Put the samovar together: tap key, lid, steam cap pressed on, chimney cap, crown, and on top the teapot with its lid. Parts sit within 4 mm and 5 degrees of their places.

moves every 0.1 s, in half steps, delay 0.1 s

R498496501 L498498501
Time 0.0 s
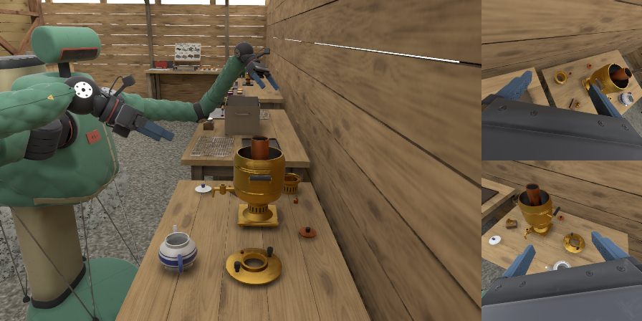C520 R455565460581553526545473415110e309559374 L536557622554565447443483420110e444606720

R496494502 L499494503
R496486502e514494497 L497486503e503492497
R497476503e514480497 L497474503e501480497
R499464503e514468497 L496464502e501468497
R498454501e516466496 L498456501e505462496
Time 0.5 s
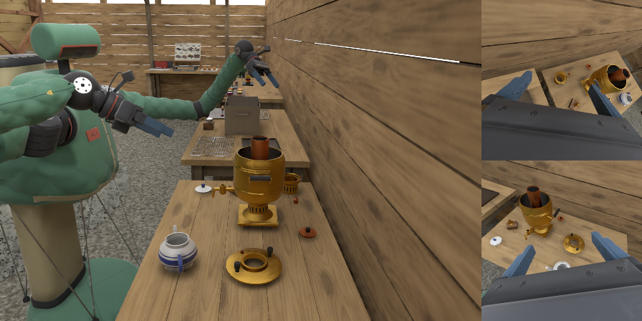C520 R455561460580553526545473415110e309555374 L535552622554565447443483420110e444602720

R498444501e517466495 L499446503e508456493
R498446501e517464495 L499446503e506456493
R496450502e516460496 L496448502e505456496
R496452502e514460497 L496452502e503458497
R497452503e514458497 L499452503e503458497
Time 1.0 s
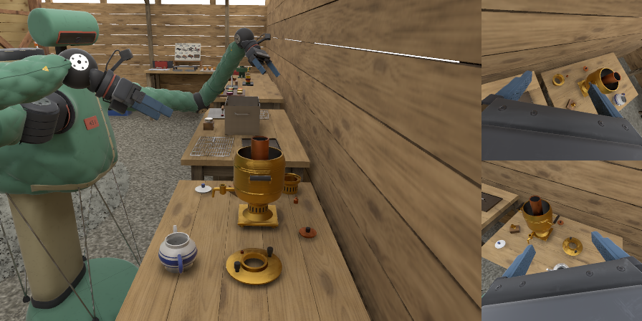C520 R454548460580553526545473415110e310544373 L535539622554565447443483420110e444589720

R499452503e516460496 L499454503e503460497
R498456501e514462497 L498458501e503462497
R498454501e514464497 L496456502e503460497
R496460502e514466497 L497462503e503466497
R496458502e516468496 L497456503e504464494
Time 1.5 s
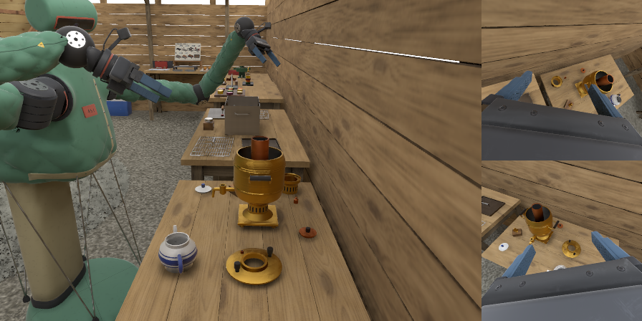C520 R455537460580553526545473415110e310533374 L535529622554565447443483420110e444578720

R496456502e516464496 L498456501e504462494
R499450503e516458496 L498450501e503456497
R499454503e516462496 L499456503e503460497
R496456502e516466496 L497456503e503462497
R496456502e514464497 L497456503e502462495
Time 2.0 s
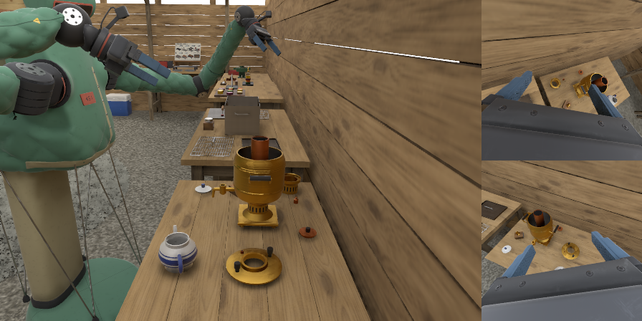C520 R455527460580553526545473415110e310524373 L536519622554565447443483420110e444569720

R498452501e514458497 L496452502e503458497
R497456503e516462496 L496456502e505462496
R497460503e516468496 L499460503e505464496
R499468503e514470497 L499470503e501472497
R498478501e511474495 L499480503e499480498
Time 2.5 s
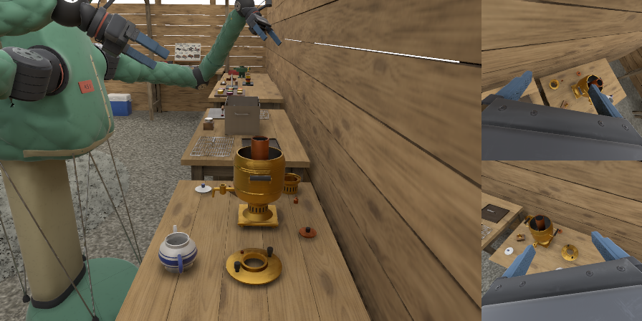C520 R455517460580553526545473415110e310513374 L536508622554565447443483420110e444559720

hold
hold
hold
hold
L496496502
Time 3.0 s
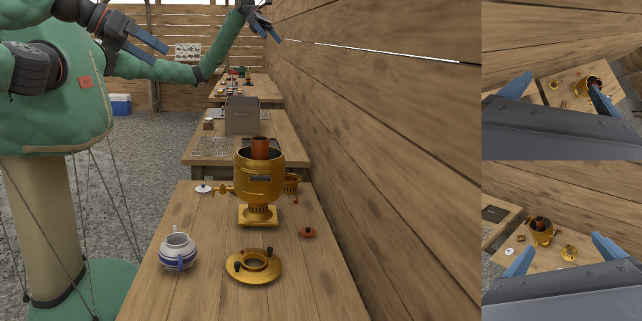C520 R455516460580553526545473415110e309509374 L536507622554565447443483420110e444556720

B500499501
B498493503
B496484506
B495475510
B493467513
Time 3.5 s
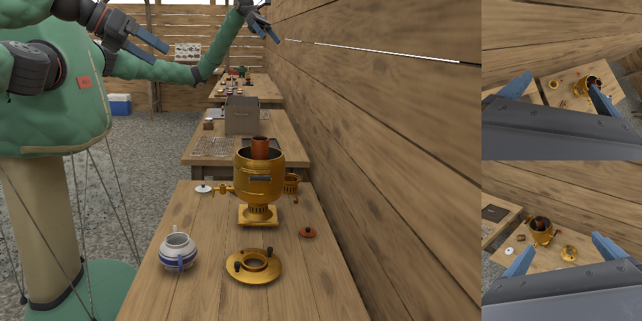C520 R455515458580553527547473416110e310509368 L533507621555565448444482419110e439556716

B491459516
B490451519
B489445521
B488442522
B488441523
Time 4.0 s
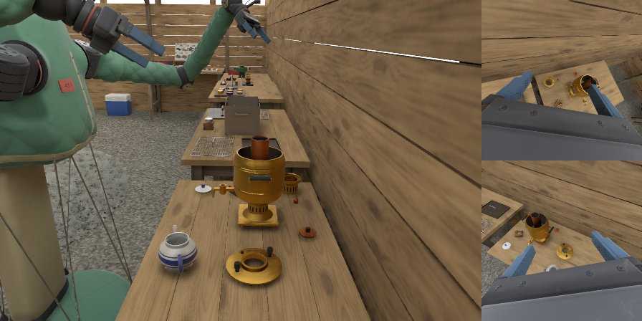C520 R455515442578553532552473419110e315509348 L523507610558565451449483416110e426556703

B488440524
B488440524
B488444522
B489448520
B490454518
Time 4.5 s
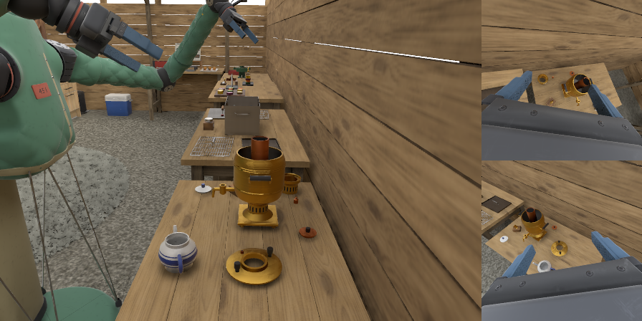C520 R457516423575553539558473423110e326509318 L511507596562565456456483412110e406556680

B492461516
B493469513
B495478508
B497487505
hold
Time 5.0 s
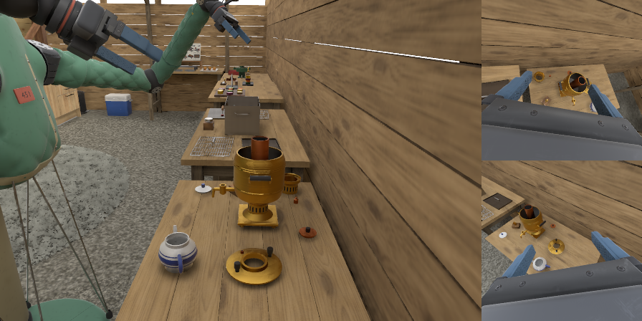C520 R458516413573553542562473426110e335510299 L504507588564565459460483410110e394556666

hold
hold
hold
hold
hold
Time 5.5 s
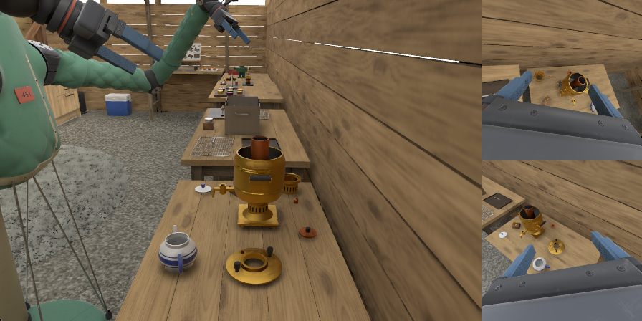C520 R458515413573553542562473426110e334509298 L504507589564565459460483410110e394556665

hold
hold
hold
R508506521500500502460
R519518539501502504460
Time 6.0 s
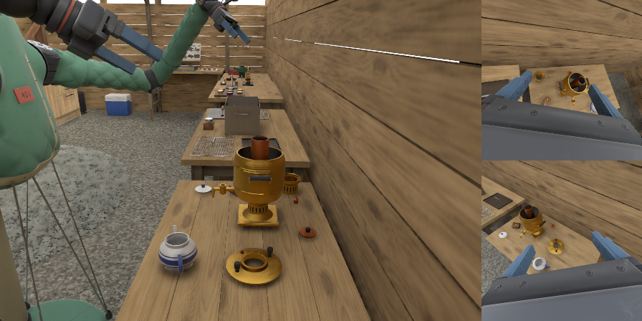C520 R458516413573553542562473426110e334509298 L504507588564565459460483410110e394556665

R533534561499502506462
R540542576499502506500
R540548586501500506500
R533550592501502504500e674596542
R526552597499502504500e668588553
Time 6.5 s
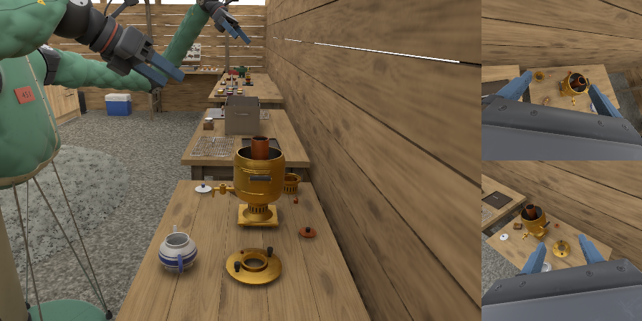C520 R469528433570558542562478425064e376530302 L504507588564565459460483410110e394556665

R520552598499502504500e658586565
R513558597501502506500e644586576
R511562598501502506500e630582578
R509560596499502506500
R507560594499502506500
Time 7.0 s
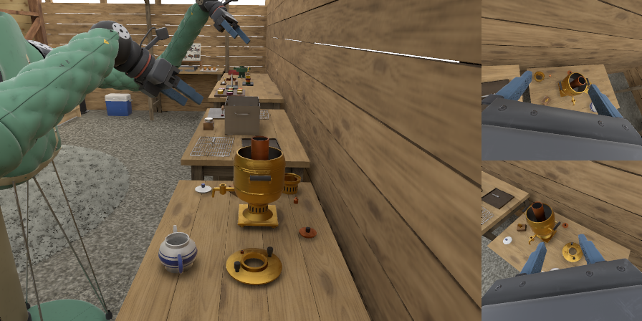C520 R474542456568561541562480424064e405547316 L504507589564565459460483410110e394556665

R503562597501502506500
R503560595501502506500
R500560593501502506500 L496496499
R501562595501502506500
R503564595501500506500
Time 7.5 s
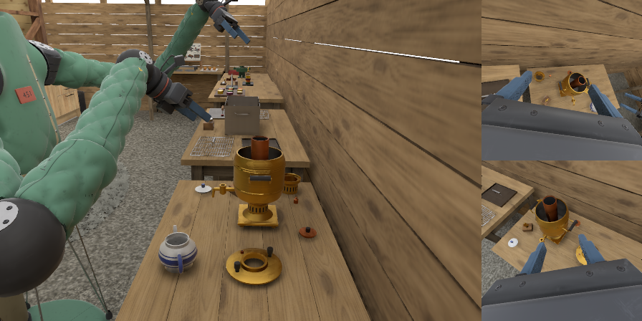C520 R476560484565565539562485423064e433566344 L504507589564565459460483410110e393556665

R502564593499500506500
R502564593499502506500
R504564593501502506500e540560598
R506564590501502506500e531560594
R506562590501502506500e526554591
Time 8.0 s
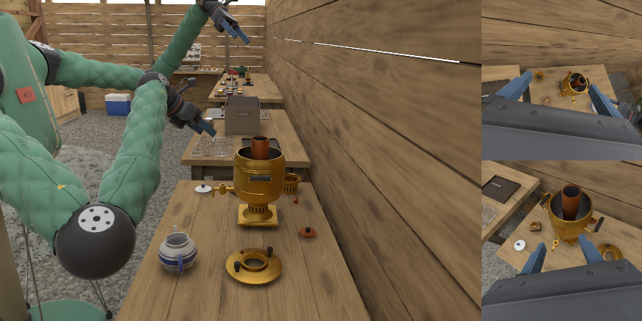C520 R478578508562568539562488422064e445581368 L504507589564565459460483410110e393556665

R506564590501502506500e522550590
R508564590501502506500e517546586
R512566587501502506500e512546587
R514566587501500506500
R517568586501500506500
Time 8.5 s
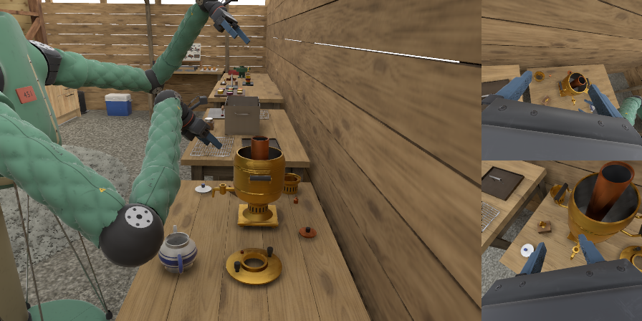C520 R481596532558572538561492421064e450593391 L504507589564565459460483410110e393556665

R521566586501502506500
R527566583503502506500
R531568580503502506500
R536570577501502506500e495532576
R540570576
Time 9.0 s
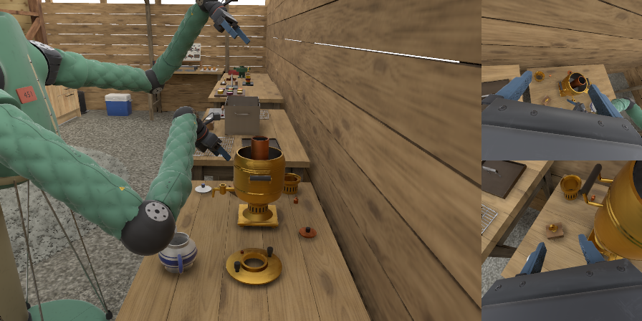C520 R488613552555574538560496420064e451599407 L504507589564565459460483410110e394556665

R545570571501500504500
R549570568503502506500
R547572561503502506500
R541568548501502504500
R530554529500500502500
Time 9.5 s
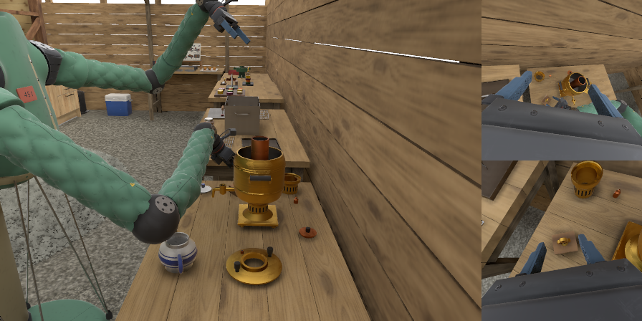C520 R500632571552577537559499419064e450604425 L504507589564565459460483410110e394555665

R517536513e490516524
R506520501
R502508500
hold
hold
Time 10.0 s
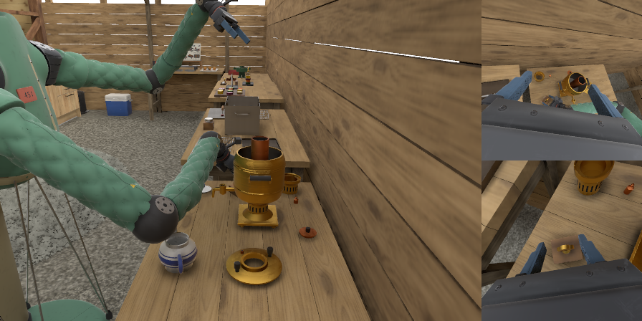C520 R504640574552577537559500419064e448607430 L504507589564565459460483410110e394556665

hold
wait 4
R497494496
R497494494
R497494496
hold
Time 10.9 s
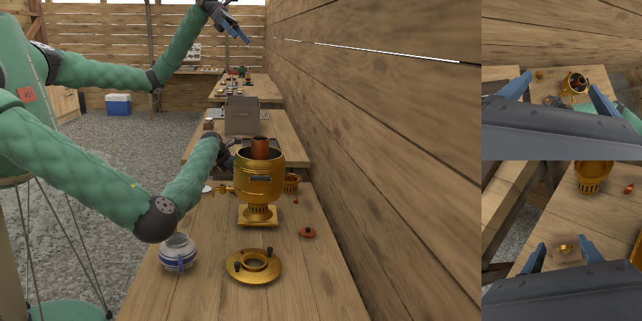C520 R504640573552577537559500419064e448607430 L504507589564565459460483410110e394556665

hold
R498498498
R497510496500502502500
R497524494
R497532494500502500500
R497534494
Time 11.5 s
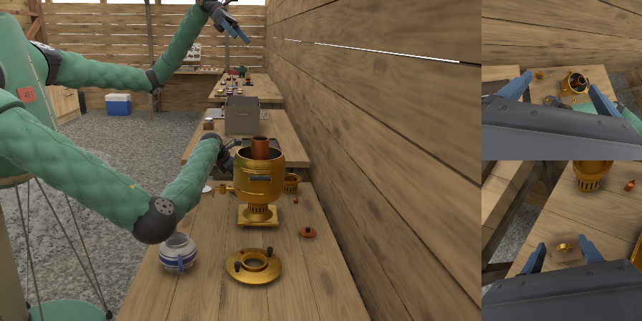C520 R503642573551577537558500419064e448608430 L504507589564565459460483410110e394556665

R497526496
R498514498
R498506498
hold
hold
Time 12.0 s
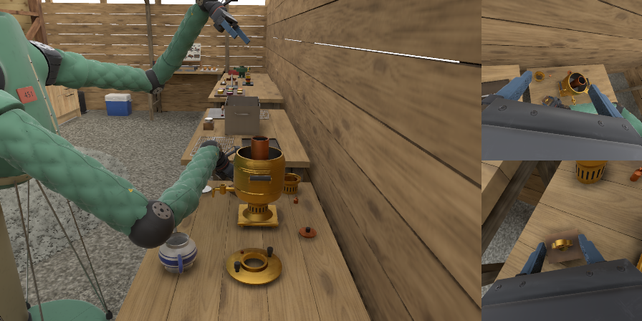C520 R503649573552577537558500419064e446610429 L504507589564565459460483410110e394556665

R500496498500500500460
R500496498500500500460
R498496498500500500460
R498496498502500500460
R498496498502500500490
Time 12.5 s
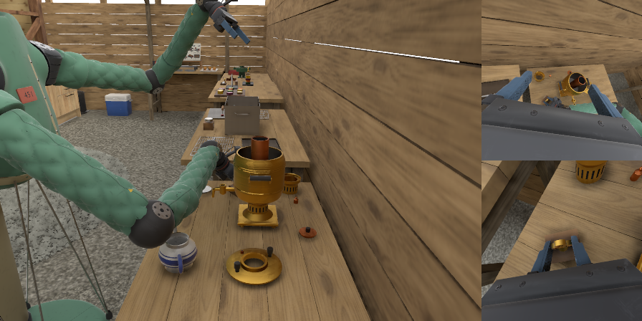C520 R503649573552577537558500419037e446610429 L504507589564565459460483410110e394556665

R500496498500500500490
R498496498500500500490
hold
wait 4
R500478498
R500460498
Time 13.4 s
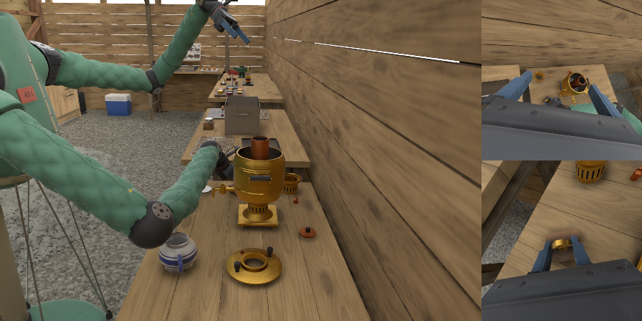C520 R503649573552577537558500419036e446610429 L504507589564565459460483410110e394556665

R497444496500502500500
R494436489500506500500
R487428462500514500500e506492489
R476426433500522502500
R470434412500530502500
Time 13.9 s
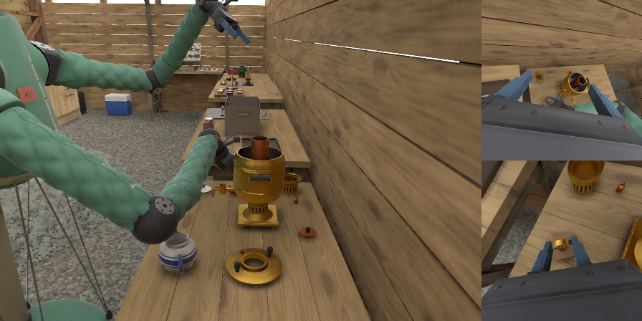C520 R502635570553577535554500416036e448607427 L504507589564565459460482410110e394556665

R466434402500534500500
R466442398498536500500
R465444397498536502500e489506459
R465448395500538502500e484510458
R465452393500538500500e484508458
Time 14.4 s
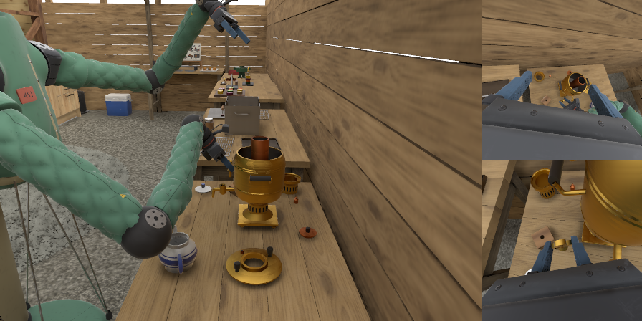C520 R494620546560578518528501404036e447607414 L504507589564565459460483410110e394556665

R475460395498536500500e486506458
R486470401498532502500
R496494434500522502500
R500512465500512500500
R501518486498506500500
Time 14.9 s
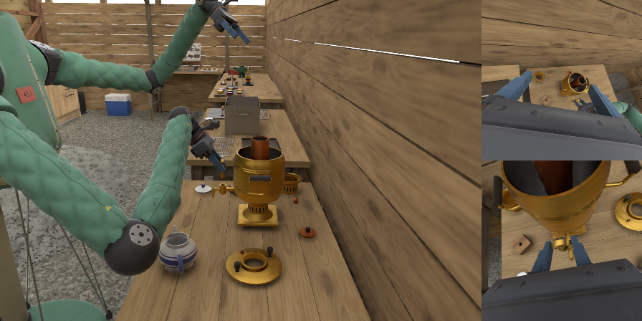C520 R488612522562579502500502400036e442609402 L504507589564565459460483410110e394556665

R501508492
R499502496
hold
hold
hold
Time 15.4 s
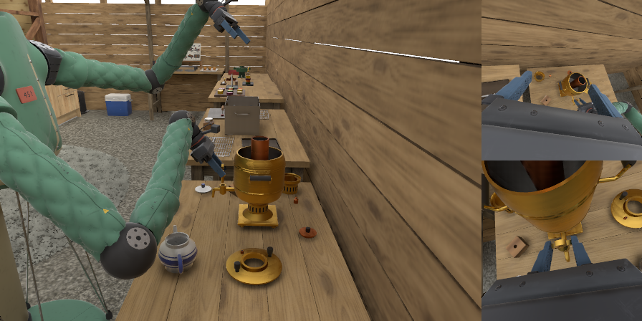C520 R489615520562579499498501400036e441610401 L504507589564565459460482410110e394556665

hold
R500506498502502500500
R502516498
R500526498
R500530498
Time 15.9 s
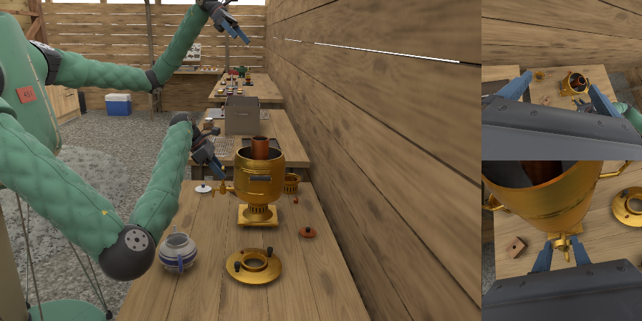C520 R489617520562579499496502400036e441610401 L504507589564565459460483410110e394556665

R498528498
R498522498
R498512498
R498502498
hold
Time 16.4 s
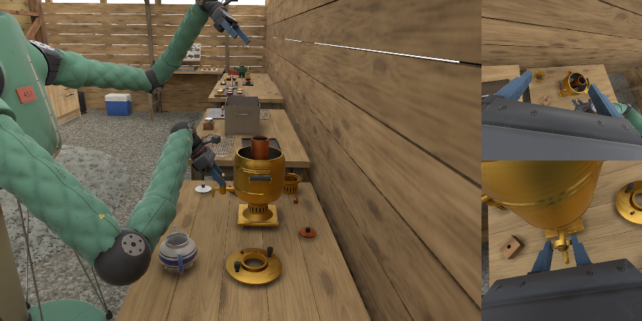C520 R489623520562579499497502400036e439612400 L504507589564565459460483410110e394556665

hold
hold
R498498498500500500517
hold
hold
R500496498
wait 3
R479486498
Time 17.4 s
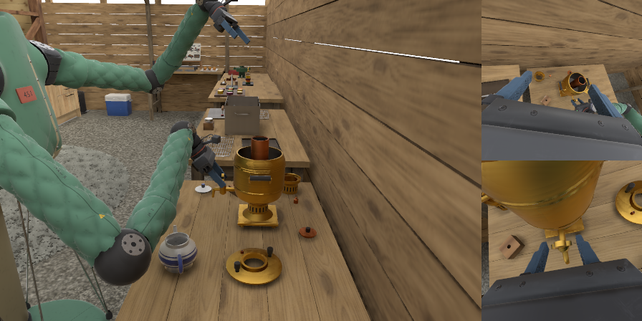C520 R489623520562579499497502400053e439612400 L504507589564565459460483410110e394556665

R460474495500502498500
R448470473500510500500
R449476442500518500500
R470492414500524502500e472516458
R496508397500528502480
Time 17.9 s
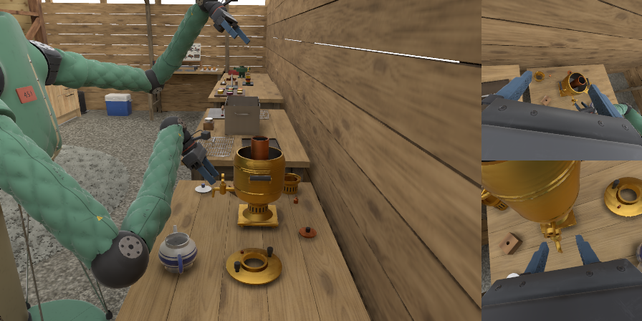C520 R479618512562578494488502401053e435614395 L504507589564565459460482410110e394556665

R517518389498532502500
R527520390498532502500
R534520394500532502500
R536520396500532500500
R538520396500530500500
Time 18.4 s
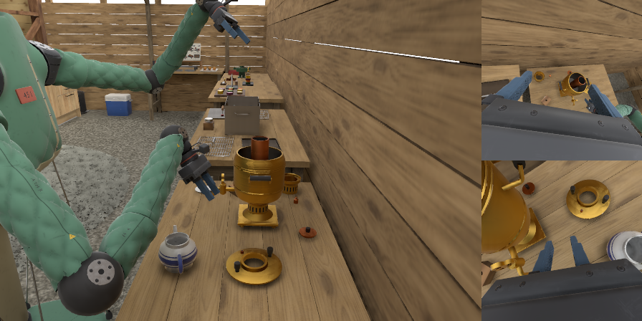C520 R484623488557580479464501407033e428615381 L504507589564565459460483410110e394556665

R538522396500530502500e469498453
R538524396500530502500
R539528400500530502500
R539528402500528500500
R540532404500528500500
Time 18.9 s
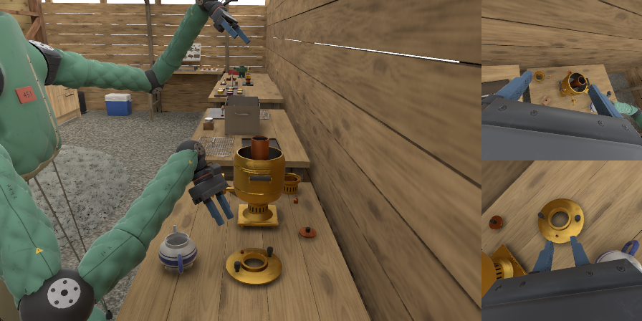C520 R494630461548581465440501420033e420613367 L504507589564565459460483410110e393556665

R535538414500526500500
R528544428500522500500
R515538457500512500500
R506528479500506500500
R501518494
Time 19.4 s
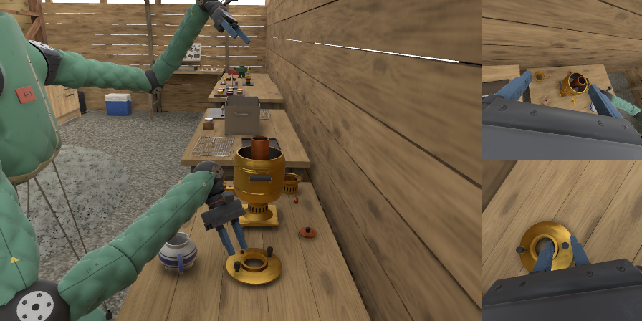C520 R503641441539581456425500434033e414613359 L504507589564565459460483410110e393556665

R500510498
hold
R498500498
hold
hold
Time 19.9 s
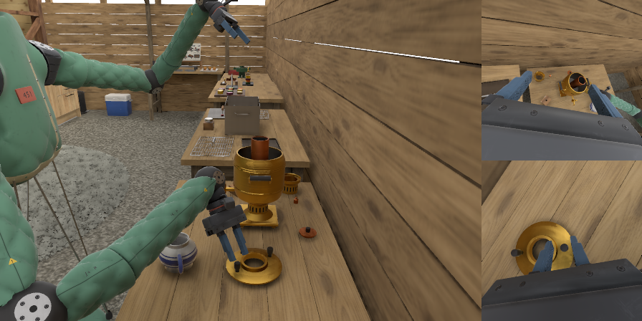C520 R503643441539581456425501434033e413613359 L504507589564565459460483410110e393556665

hold
R498514498
R498532498
R498536498
R500526500500500500500
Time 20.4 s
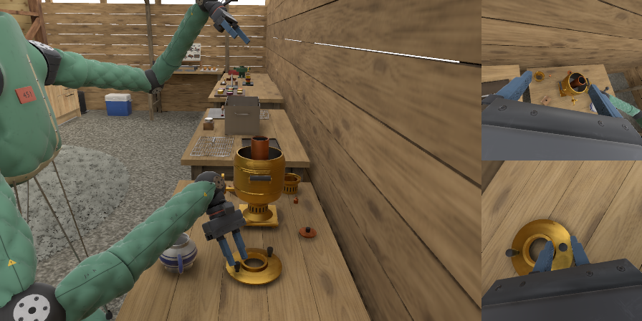C520 R503648441539581456425500434033e412614359 L504507589564565459460483410110e393556665

R498514498
R498504498
hold
R498498498500500500466
hold
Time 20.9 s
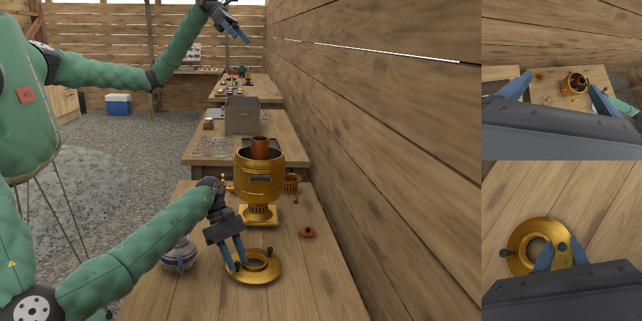C520 R503651441539581456425500434027e412615360 L504507589564565459460483410110e393556665

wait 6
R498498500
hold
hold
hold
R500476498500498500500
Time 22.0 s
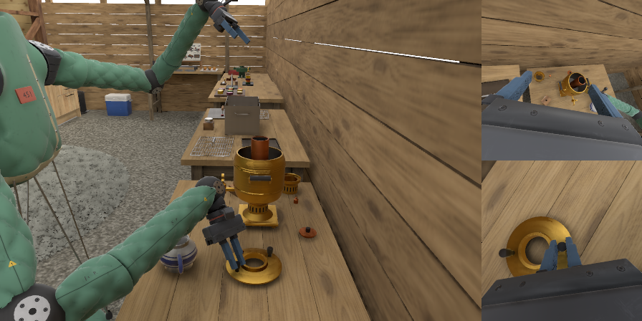C520 R502651441539581455424500435017e412615360 L504507589564565459460483410110e393556665

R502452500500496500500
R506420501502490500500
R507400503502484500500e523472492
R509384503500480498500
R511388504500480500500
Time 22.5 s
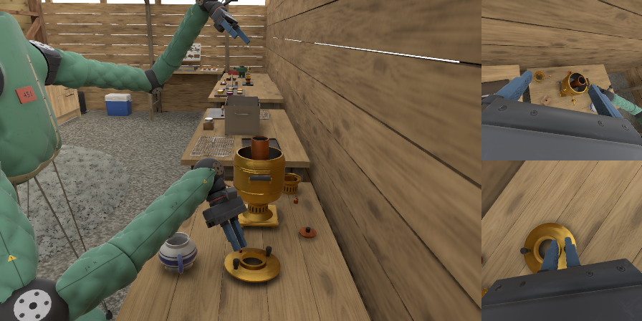C520 R504634441542581459431500428003e415610358 L504507589564565459460483410110e393556665

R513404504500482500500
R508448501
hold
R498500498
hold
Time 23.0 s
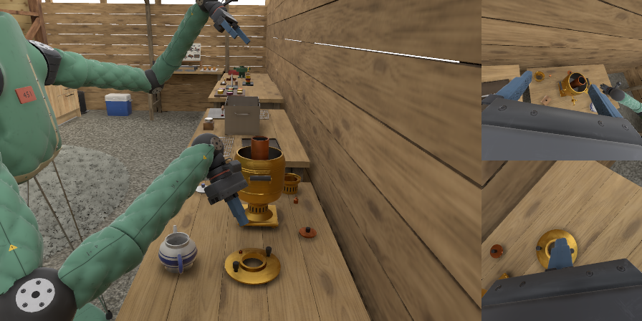C520 R506618442546581463438500422000e420603356 L504507589564565459460483410110e393556665

R498500498500502500534
R495514497500506500500
R491534496500514500500
R484558493500524500500
R482572493502528500500
R482580493502526500500
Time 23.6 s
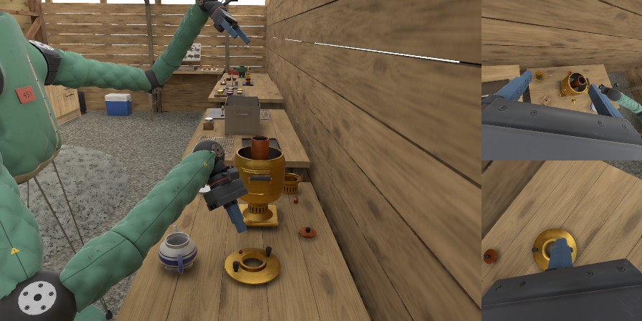C520 R504627442541581458429500430000e417609359 L504507589564565459460483410110e393556665

R485574495500522498500
R491556496
R495534497500506500500
R497518496
R498508498
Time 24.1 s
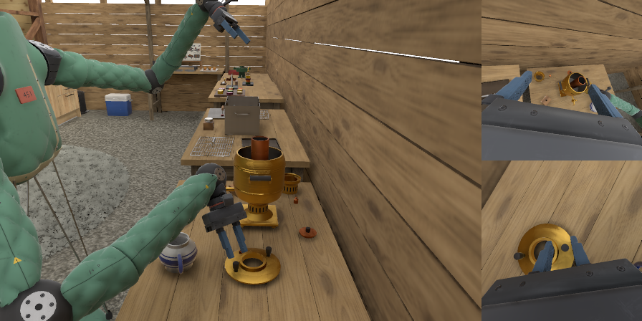C520 R502642441535581453420500440034e414615362 L504507589564565459460483410110e393556665

hold
hold
hold
R498516498
R498534500
R498538500
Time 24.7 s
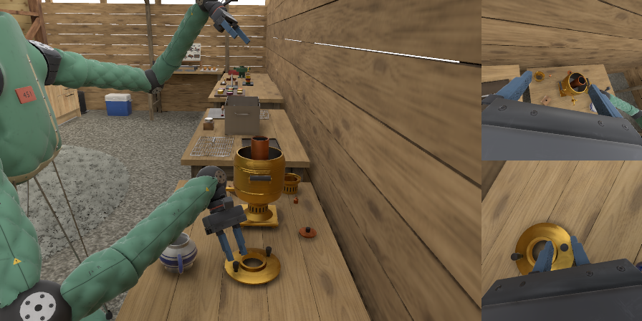C520 R502644441535581453420500440034e414615362 L504507589564565459460483410110e393556665

R500526498
hold
R498502498
hold
R498498498500500500466
hold
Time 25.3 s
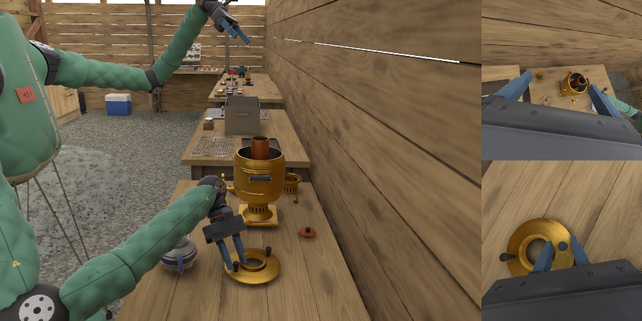C520 R502651441535581453420500440034e412617362 L504507589564565459460483410110e393556665

hold
hold
hold
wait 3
R500476498500498500500
R502450498500494500500
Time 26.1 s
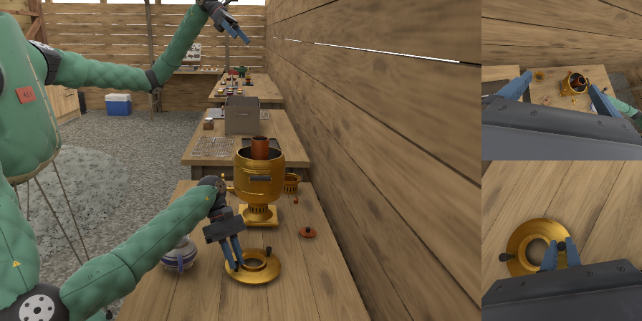C520 R502651441535581453420500440017e412617362 L504507589564565459460483410110e393556665

R506420501502490498500
R509398503502484498500
R511388504502482498500
R513382504500480500500e533462494
R513384506500480500500
